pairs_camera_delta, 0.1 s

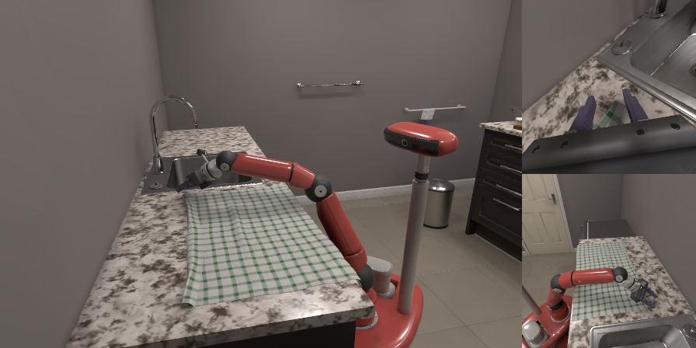R -300 52 1291, -79 44 43, 39 -19 90, 48. Camera 1415, -3 -94 -33

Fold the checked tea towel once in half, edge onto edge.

position x=+9 y=+8 z=+7 rotation rx=+4.9 ry=+1.3 rz=-4.3
